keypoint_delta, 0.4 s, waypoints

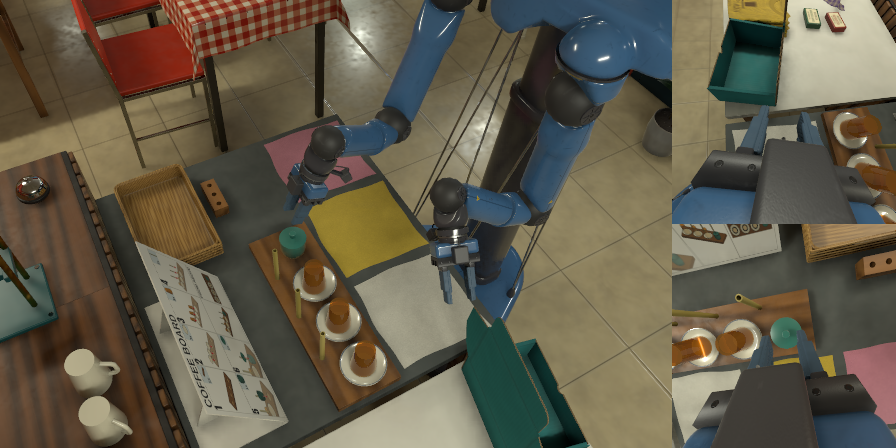R -69 1154 881, -35 92 -17, -47 -2 88, 36. L 303 1139 649, 15 65 -74, -98 0 -20, 42. Base. Camera 2130, 2 81 59, 100 -3 0

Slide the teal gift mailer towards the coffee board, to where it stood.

R500500500500500500500500500 L506503489512498497510498505 B500500500
